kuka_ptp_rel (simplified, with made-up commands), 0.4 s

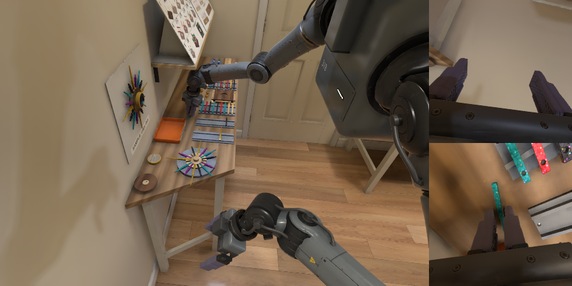R joints 26 26 18 39 -32 -59 -68, 513 -562 26, 14 -5 -99, -93 34 -15, 16. L joints -18 46 -44 130 31 -63 31, 330 211 156, 56 0 -83, 0 100 0, 94. Torso joints 670. Base. Camera 305 520 794, 5 -74 -67, -100 -9 3

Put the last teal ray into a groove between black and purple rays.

R: PTP_REL {A1 1.70, A2 0.15, A3 -1.47, A4 -4.17, A5 2.12, A6 2.46, A7 -1.81}
R: GRIP(0.0)
L: PTP_REL {A1 -0.04, A2 0.05, A3 0.07, A4 0.02, A5 -0.09, A6 0.01, A7 0.07}
